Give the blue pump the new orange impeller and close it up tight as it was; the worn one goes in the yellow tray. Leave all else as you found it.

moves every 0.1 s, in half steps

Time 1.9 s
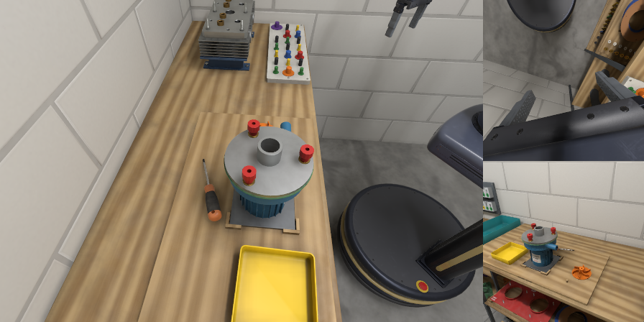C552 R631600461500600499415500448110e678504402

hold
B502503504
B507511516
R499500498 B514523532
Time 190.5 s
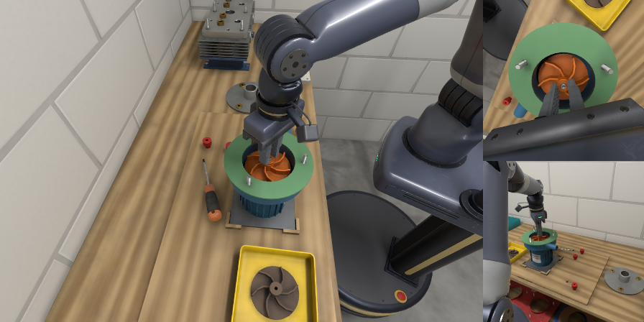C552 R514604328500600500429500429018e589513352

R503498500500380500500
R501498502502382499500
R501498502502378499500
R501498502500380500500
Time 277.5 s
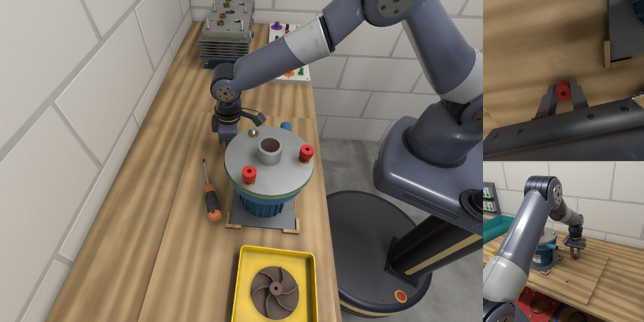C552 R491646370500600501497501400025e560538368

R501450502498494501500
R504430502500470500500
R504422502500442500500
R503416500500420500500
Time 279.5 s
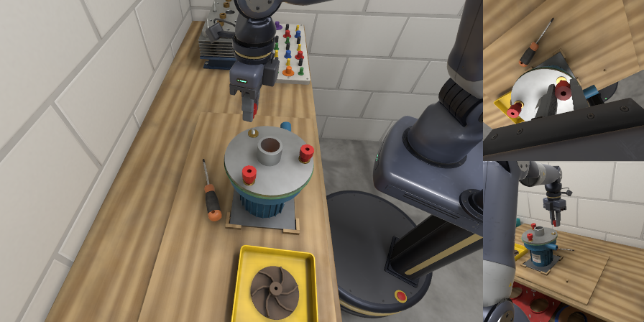C552 R504591348500600500533500595025e587514358

R511524488500462500500
R503516497499482498500
R501504502
hold
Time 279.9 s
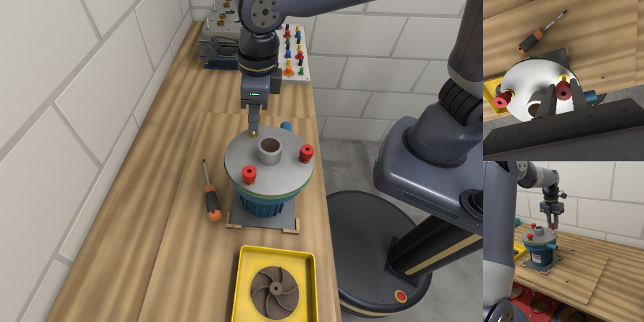C552 R506595345501600500508500600025e587514358

hold
hold
R503502500
R503506500501500502500
R503508500
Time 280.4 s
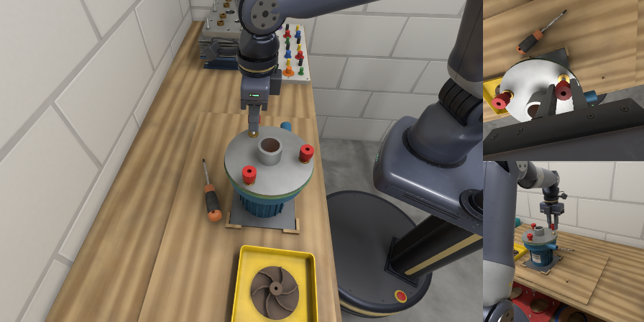C552 R506596345500600500509500600025e587514358

R501508502
R501510502
R501510502
R503508500
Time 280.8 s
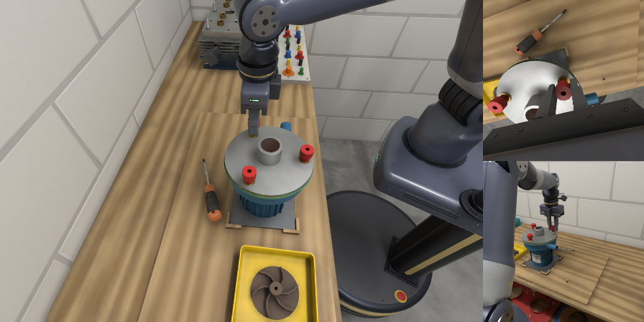C552 R506598345500600500509500600025e586514358

R503508500498508501500
R503504500498550501500
R501500502498594501500
R503500500498614501500
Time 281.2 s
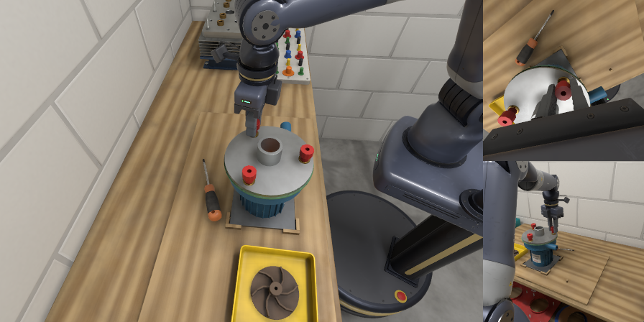C552 R506600345500600500543500590025e586514358

R503500500498620501500
R503500500498620501500
R503500500498618501500
R503500500498620501500
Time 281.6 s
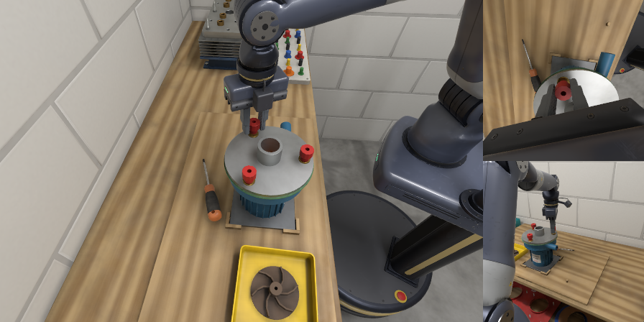C552 R506600345500600501597500524025e586515358

R503500500497620503500
R503500500497620503500
R503500500497620503500
R503500500498620501500
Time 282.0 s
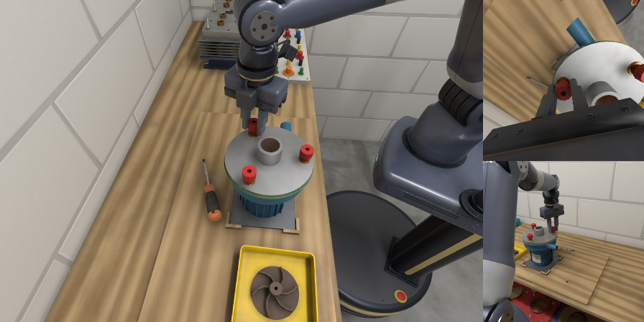C552 R506600345500600500580500439025e586515358

R503500500498620501500
R503500500498620501500
R503500500498620501500
R504500499500620503500
